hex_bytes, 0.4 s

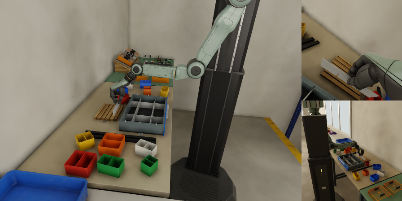R -191 562 1132, -1 100 0, -99 -1 11, 0, tips 19 49 149, 30 65 150, 8 66 150, -13 50 70. Base. Camera 653, 2 43 90, 100 -4 0

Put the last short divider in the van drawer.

8017F8613800800800FFF8008008008008008008008008008008187F9800800800
